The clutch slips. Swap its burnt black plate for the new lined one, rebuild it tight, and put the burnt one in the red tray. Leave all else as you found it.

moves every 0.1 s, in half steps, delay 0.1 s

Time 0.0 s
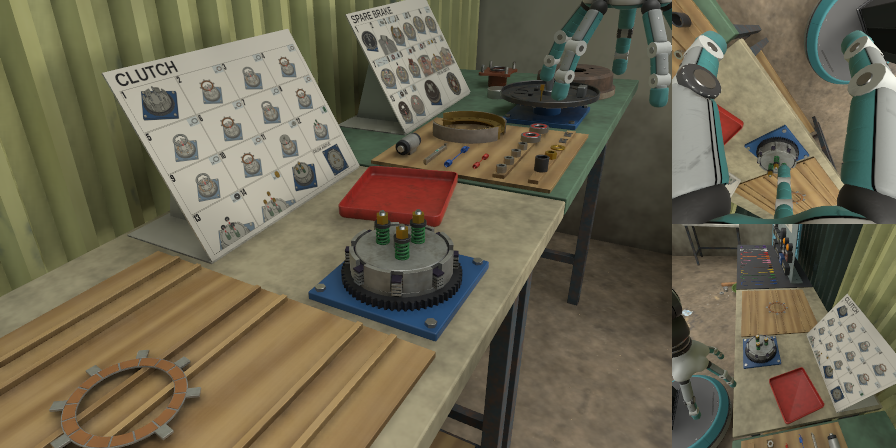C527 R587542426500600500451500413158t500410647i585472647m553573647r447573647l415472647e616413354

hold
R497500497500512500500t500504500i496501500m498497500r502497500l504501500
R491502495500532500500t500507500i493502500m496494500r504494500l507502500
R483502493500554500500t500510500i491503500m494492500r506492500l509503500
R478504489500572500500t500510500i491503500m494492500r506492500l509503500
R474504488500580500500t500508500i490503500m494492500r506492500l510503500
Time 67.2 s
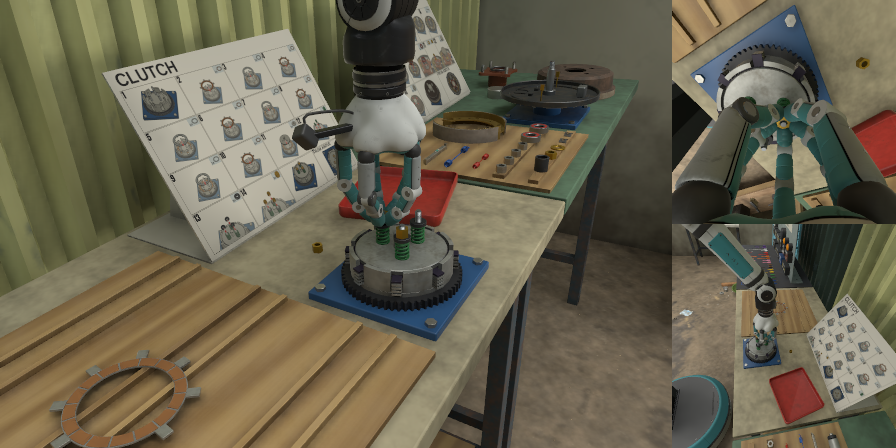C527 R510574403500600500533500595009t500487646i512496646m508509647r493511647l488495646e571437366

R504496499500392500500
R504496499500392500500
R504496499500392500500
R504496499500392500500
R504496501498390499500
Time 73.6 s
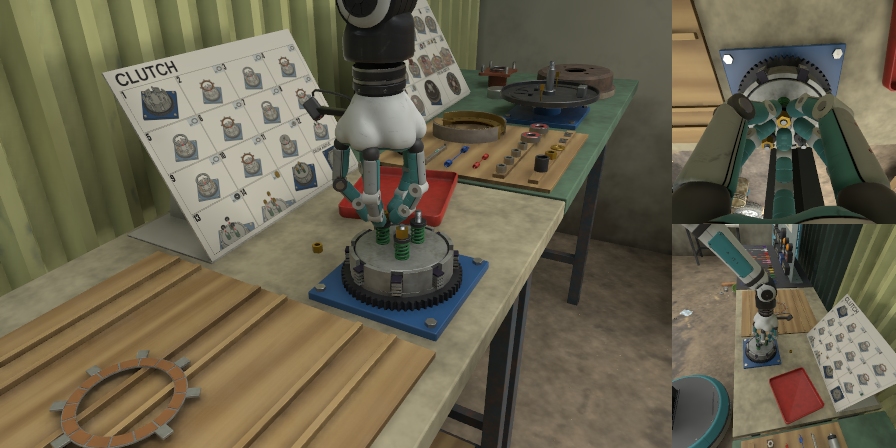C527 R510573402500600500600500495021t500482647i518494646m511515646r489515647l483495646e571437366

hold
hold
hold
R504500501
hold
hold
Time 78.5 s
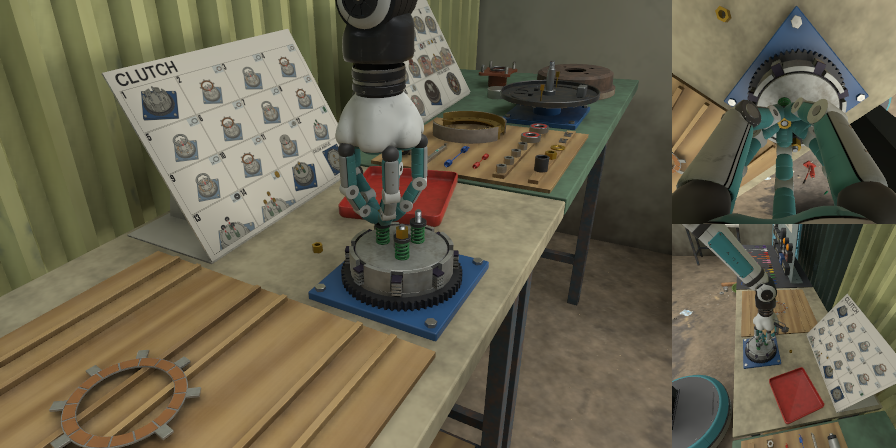C527 R510573402500600500572500430010t500488647i512496646m508511646r493511646l488497646e571437366

R504498501500510500500m501500500
R504498499500516500500t500499499m501500499r500500499l500500499
R504498501500532500500i501500499m500501499r500500499l500500499
R502498501500550500500t500498499i503499499m502503499r498502499l498499499
R502498501500576500500t500497499i504499499m502503500r498504499l496499499
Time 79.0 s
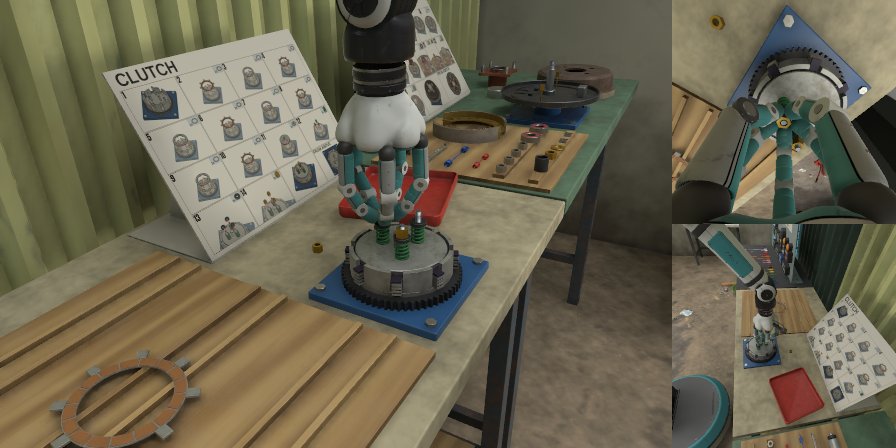C527 R510573402500600500561500421014t500485647i514495646m509512646r491512647l486496646e571437366

R503498499500596500500t500496500i503499501r498503500
R502498501500606500500i500500501m500500501l498499501
R502498501500608500500i500500501r500500501
R502498501500608500500
R502498501500608500500
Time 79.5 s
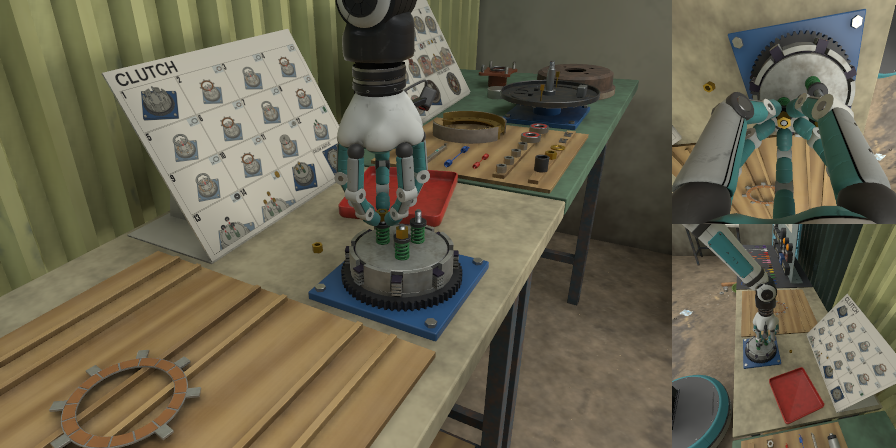C527 R510573403500600500481500402021t500481646i517494646m511515647r489515646l482495646e571437366

R502498501500608500500
R502498501500608500500m500501500
R502498501500608500500r499500500
R502498501502608501500
R503498499502608501500
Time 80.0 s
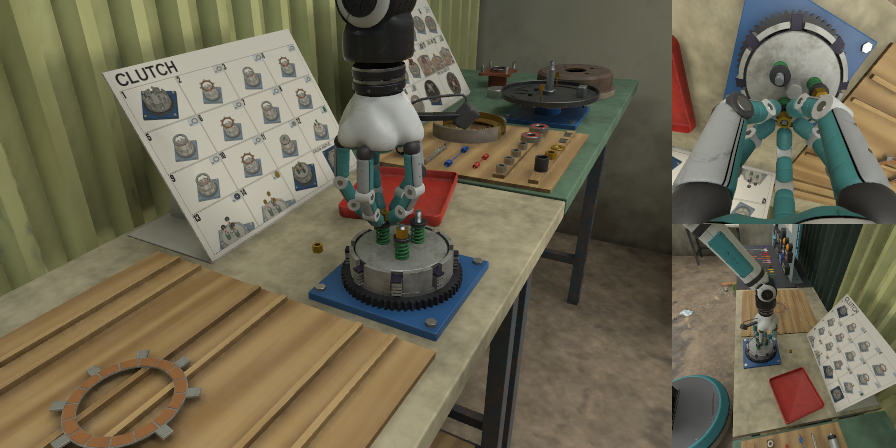C527 R510573403500600500407500463021t500481646i517494646m511515647r490515647l483495647e571437366

R503498499499608502500
R504500501499608502500
R504500501500610500500
R502498501500610500500
R502498501500608500500
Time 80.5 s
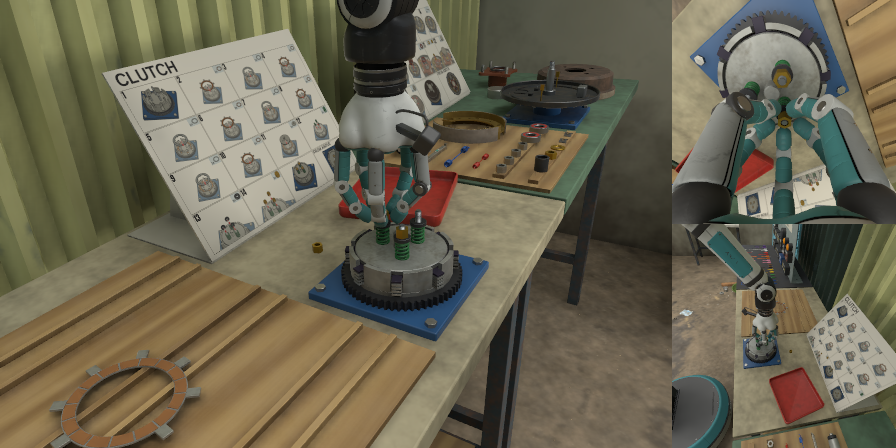C527 R511573403500600500419500558022t500481646i517494646m511515647r489515647l483495647e571437366

R502498501500608500500
R503498499499608502500
R502498501499608502500
R504498501500608500500
R502498501500608500500
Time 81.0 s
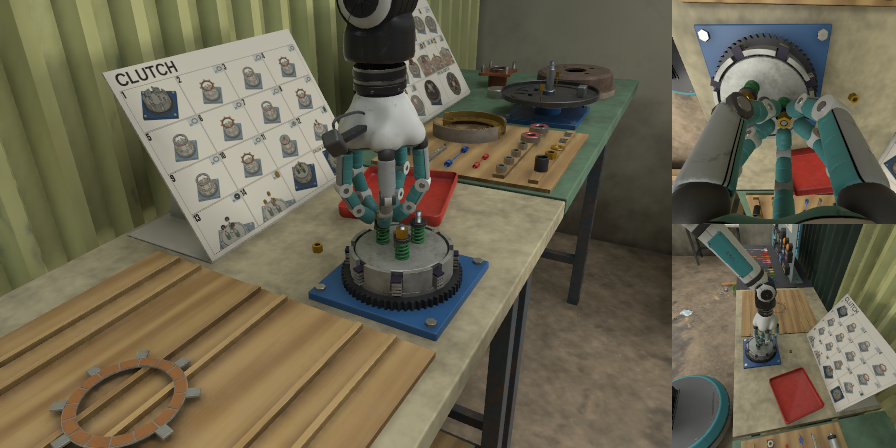C527 R510573402500600500505500600022t500481646i517494646m511515647r489515647l483495647e571437366

R502498501500608500500
R502498501500608500500
R503498499500608500500
R503498499500608500500
R502498501500608500500
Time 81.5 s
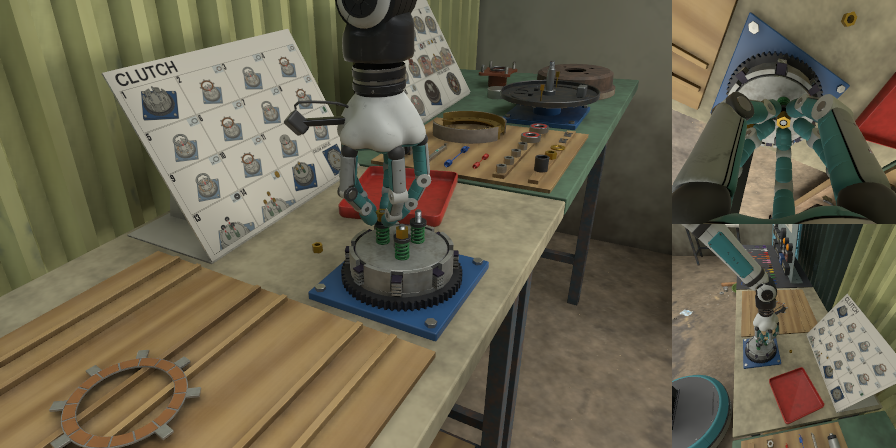C527 R510573402500600500587500550022t500481646i517494646m511515647r489515647l483495647e571437366

R502498501502580501500
R502498501502538501500
hold
hold
Rm500499500r501500500
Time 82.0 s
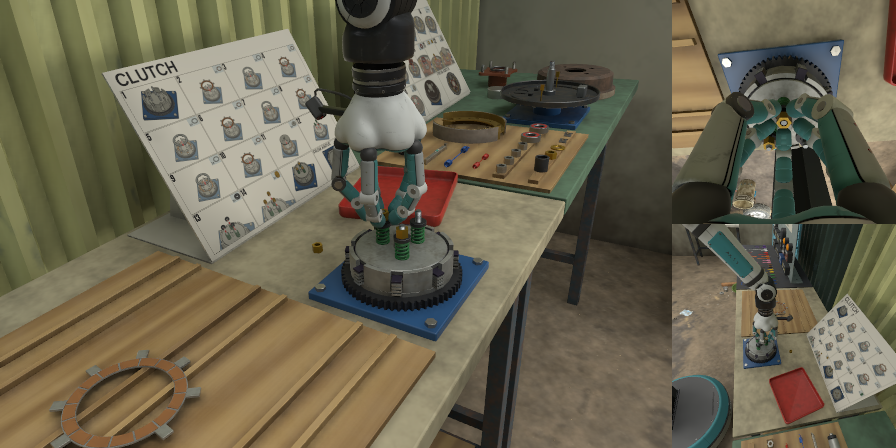C527 R510573402500600500600500495022t500481646i517494646m511515647r489515647l483495647e571437365

R502498501499498502500t500504500i497501500m498496500r503497500l504501500
R502498501499494502500t500505500i496502500m497495500r503496500l505501500
R504498501500490500500t500505500i496502500m497495500r503495500l505501500
R504500499500482500500t500505500i495502500m496495500r503495500l505502500
R503500499500462500500t500500499i495501500m499499500r502497500l501500500
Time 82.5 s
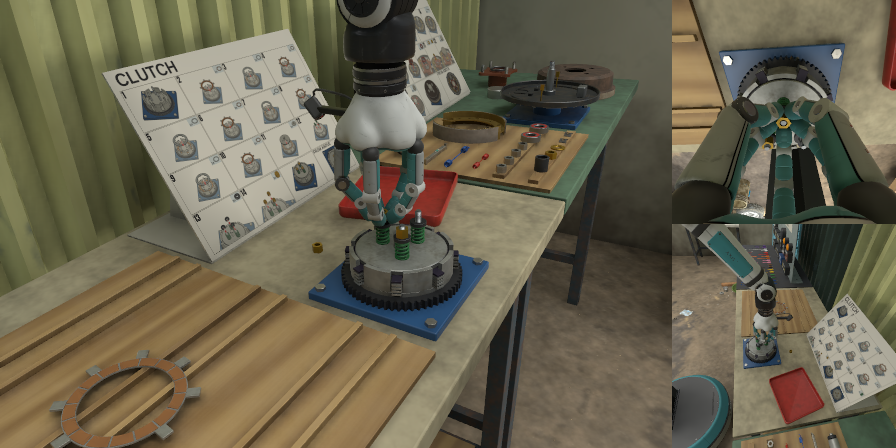C527 R510573403500600500600500501013t500485647i514496647m508511648r491512647l486495647e571437366

R502500501500440500500t500503498i495501497m496495496r503496497l505502497
R502500501500418500500t500508495i489503492m492489491r508490492l512504492
R502500501500404500500t500513493i483505488m489484488r512486488l518507488
R502498501500398500500t500513493i482505488m490484488r512486488l518507488
R502496501500396500500
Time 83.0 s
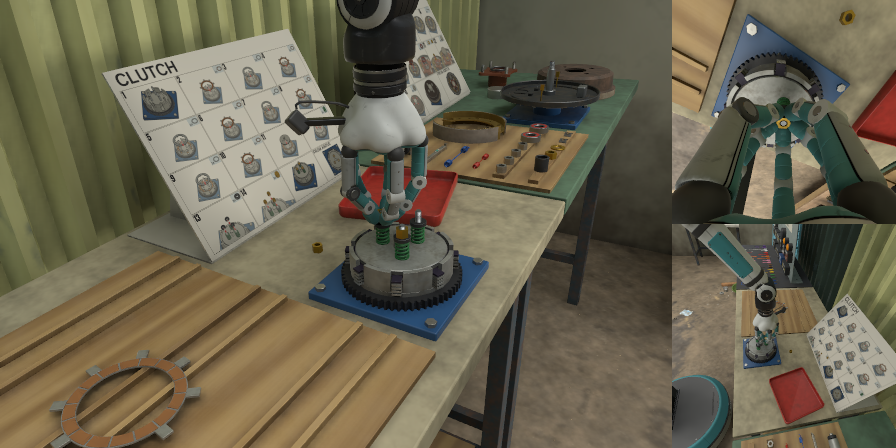C527 R510573403500600500577500564009t500487646i513496646m507511646r492509646l488496646e571437366

R502496501500394500500m491483488
R502498501500394500500
R502498501500394500500l516506489
R502498501500396500500
R503498499500396500500
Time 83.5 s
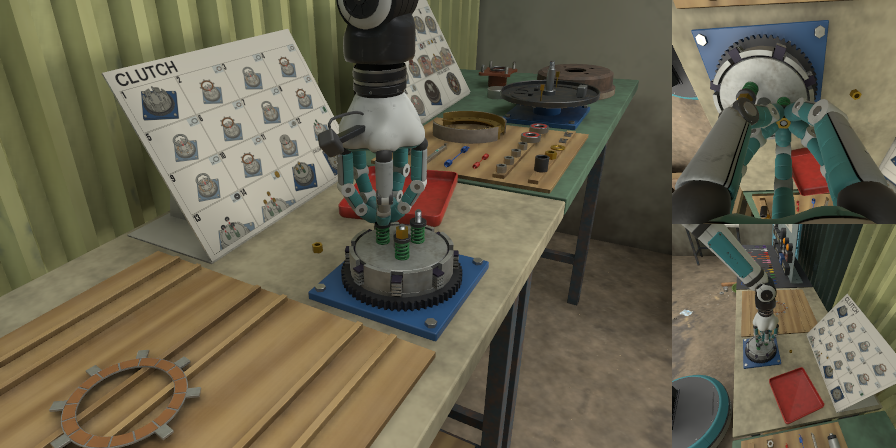C527 R510573403500600500491500600009t500487646i513496646m507510646r492509646l488496646e571437366

R503498499500394500500
R502498501500394500500
R502498501500394500500
R503498499500394500500i482504489r512488490l516506490
R504498499500396500500
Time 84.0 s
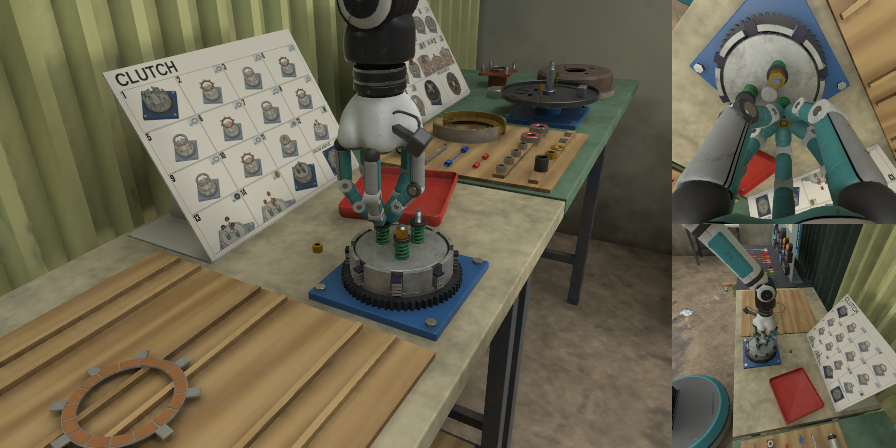C527 R510573402500600500413500549009t500487646i513496646m507510646r492509646l488496646e571437366

R504498501500396500500
R502498501500394500500
R502498501500394500500m492483488r512487489
R504498501500396500500
R504496501502396501500
